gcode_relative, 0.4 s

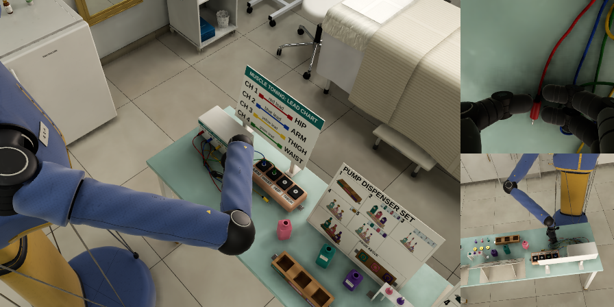R 703 -104 831, 1 -2 -100, 76 66 0, 10, tips 0 -17 158, 15 15 159, -15 16 159. Base. Camera 344 -920 2337, 24 55 -80, 92 -39 0

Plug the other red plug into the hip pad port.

G91 G1 X3.0 Y-3.5 Z-6.9 A0.0 B0.0 C0.0 S13.1
